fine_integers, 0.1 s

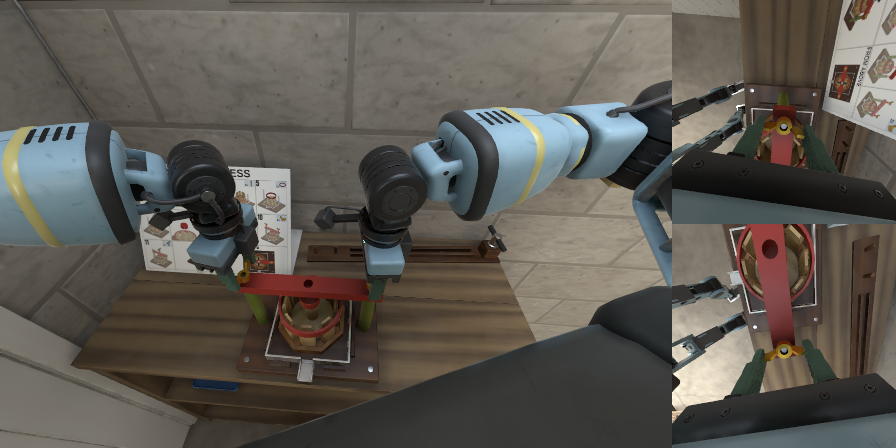R 372 -155 225, -1 0 -100, 97 -25 -1, 51. L 454 71 224, 1 2 -100, 87 -49 0, 51. Base. Head -16 45. Camera 146 -22 617, 68 -19 -71, -27 -96 0
37210,-15470,22451,-24771,-19217,29,5077,45438,7070,22391,-27045,-15798,-283,5077,0,0,0,-2782,7846

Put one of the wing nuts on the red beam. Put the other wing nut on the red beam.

36864,-15591,22458,-24642,-19144,196,6577,45192,6930,22395,-27027,-15699,-179,6177,-7,-2,-1,-2779,7843
